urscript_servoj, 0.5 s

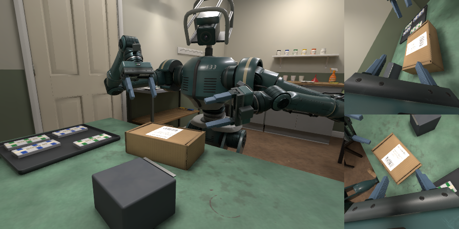R joints 77 30 -50 108 -93 92 3, 452 -35 982, 19 52 -84, 94 -35 0, 73. L joints -20 72 17 137 -84 24 -88, 415 200 944, 66 -72 -22, -41 -9 -91, 79. Torso joints 259. Base. Camera 913 427 1070, -78 -57 -24, -59 81 2
servoj([1.3454, 0.5286, -0.8729, 1.8801, -1.6254, 1.5995, 0.0468]) # right
rq_move(86) # right
servoj([-0.3411, 1.2649, 0.2959, 2.3847, -1.4740, 0.4131, -1.5390]) # left
rq_move(71) # left
set_torso([0.259])
set_base([0.000, 0.000, 0.0000])

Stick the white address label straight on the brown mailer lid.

servoj([1.3476, 0.5337, -0.8694, 1.8784, -1.6217, 1.6013, 0.0408]) # right
rq_move(70) # right
set_base([0.000, 0.000, -0.0001])
